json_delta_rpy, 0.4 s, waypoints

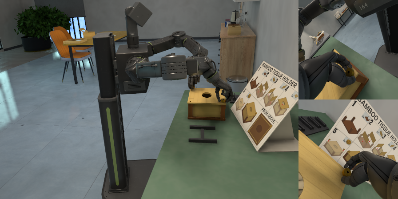R 484 -251 111, 0 0 -100, 97 -24 0, 23, tips 11 22 105, 20 57 106, 5 58 106, -8 34 47, -18 35 43. L 376 -24 110, 0 1 -100, 49 87 1, 22, tips 13 -23 104, 20 -57 105, 5 -58 105, -8 -35 47, -18 -35 43. Base. Camera 112 -1396 592, 1 93 -37, 100 -3 -6

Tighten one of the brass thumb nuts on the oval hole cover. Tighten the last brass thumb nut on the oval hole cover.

{"right": {"position": {"x": -0.3, "y": -1.2, "z": -0.4}, "rotation": {"roll": -0.3, "pitch": -0.1, "yaw": 46.3}, "grip": 0.41, "thumb": {"thumb_x": 0.7, "thumb_y": -4.4, "thumb_z": 0.0}, "index": {"index_x": 0.0, "index_y": 5.4, "index_z": 0.0}, "middle": {"middle_x": 0.1, "middle_y": 3.9, "middle_z": 0.0}, "ring": {"ring_x": 0.0, "ring_y": -1.1, "ring_z": 6.6}, "little": {"little_x": -0.1, "little_y": -1.6, "little_z": 5.3}}, "left": {"position": {"x": -0.6, "y": 0.7, "z": 0.4}, "rotation": {"roll": -0.5, "pitch": -0.4, "yaw": 45.9}, "grip": 0.40, "thumb": {"thumb_x": 0.0, "thumb_y": 5.1, "thumb_z": 0.0}, "index": {"index_x": 0.0, "index_y": -4.2, "index_z": 0.0}, "middle": {"middle_x": 0.0, "middle_y": -3.8, "middle_z": -0.1}, "ring": {"ring_x": 0.0, "ring_y": 1.1, "ring_z": 6.5}, "little": {"little_x": 0.0, "little_y": 1.5, "little_z": 4.2}}, "base": {"forward": 0.0, "left": -0.1, "turn_left": 0.0}}
